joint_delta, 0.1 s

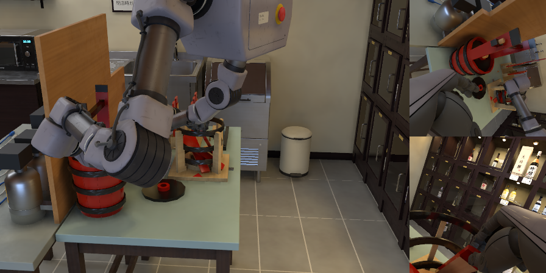R joints 13 -3 50 -58 -104 145, 366 -412 191, -9 -54 -84, -61 -63 47, 3, tips 15 38 124, 21 56 126, 5 55 125, -12 41 58, -27 38 53. L joints -28 40 128 90 -60 55, 278 163 363, -30 -95 -8, -72 17 67, 96, tips 15 12 123, 26 -105 124, 5 -106 125, -16 -106 122, -40 -102 103. Torso joints 785. Base. Camera -507 950 795, 49 -79 -37, -85 -53 0

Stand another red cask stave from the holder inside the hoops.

R487509548523496472497t506538479i498478490m500481489r500501498l500501498 Lt500500500i500500500m500500500 B500500500
